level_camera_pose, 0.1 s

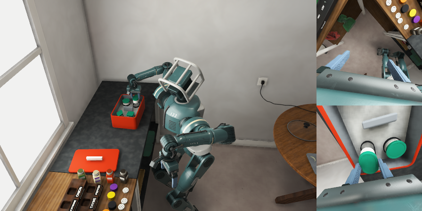R -217 1203 1812, 6 97 24, -98 1 18, 49. L 27 983 804, 0 100 0, -39 0 92, 110. Base. Camera 1351, -1 58 81, 100 2 0
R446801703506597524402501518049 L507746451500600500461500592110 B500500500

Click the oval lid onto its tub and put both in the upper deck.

R446807703505597524402501518040
